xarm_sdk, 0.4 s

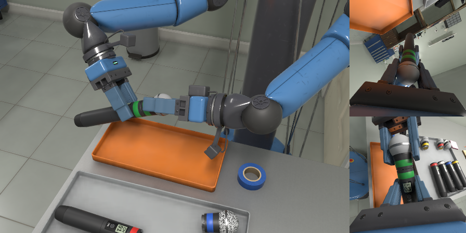R 369 -349 128, 48 56 -68, 87 -19 46, 35. L 365 -293 157, -17 -97 -19, 75 -25 61, 47. Camera 882 -159 645, -70 -12 -70, -17 98 0
right.set_servo_cartesian([368.9, -349.3, 128.1, 146.0, -35.0, 99.0])
right.set_gripper_position(318)
left.set_servo_cartesian([365.0, -292.9, 156.6, 106.8, 50.1, 3.1])
left.set_gripper_position(428)

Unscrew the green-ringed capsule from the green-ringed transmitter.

right.set_servo_cartesian([368.3, -349.0, 128.8, 145.8, -34.8, 99.1])
right.set_gripper_position(230)
left.set_servo_cartesian([368.7, -293.3, 158.6, 230.3, 78.7, 143.1])
left.set_gripper_position(339)
